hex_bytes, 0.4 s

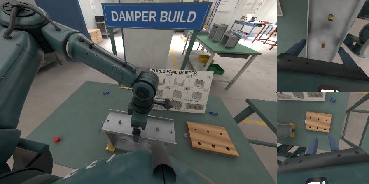R 470 253 137, -5 96 29, 99 0 16, 35. L 1 355 195, -9 100 2, -19 0 -98, 110. Base. Head 11 42. Camera 574, 0 67 74, 100 0 0

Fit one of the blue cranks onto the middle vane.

800800800800800800AE06CA7526767EE8196E1000800800800800800
